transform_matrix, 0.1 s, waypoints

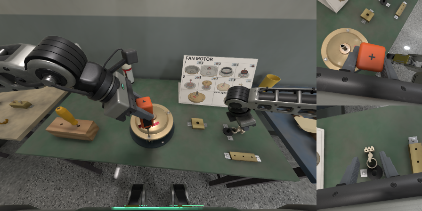R 375 -387 79, 1 -58 -81, -100 -1 -1, 44. L 318 34 249, 18 -59 -79, -96 -29 0, 42. Base. Head 0 49. Camera 117 0 496, 66 0 -75, 0 -100 0
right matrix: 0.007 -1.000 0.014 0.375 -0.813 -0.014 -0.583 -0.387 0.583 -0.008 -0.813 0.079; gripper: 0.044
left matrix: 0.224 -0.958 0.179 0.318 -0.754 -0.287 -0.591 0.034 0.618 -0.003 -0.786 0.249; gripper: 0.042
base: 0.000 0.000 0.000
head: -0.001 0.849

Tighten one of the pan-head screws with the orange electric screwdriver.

right matrix: 0.008 -1.000 0.013 0.376 -0.812 -0.014 -0.583 -0.387 0.583 -0.006 -0.812 0.079
left matrix: 0.207 -0.964 0.165 0.318 -0.755 -0.265 -0.599 0.034 0.622 0.000 -0.783 0.240; gripper: 0.032
head: -0.001 0.846
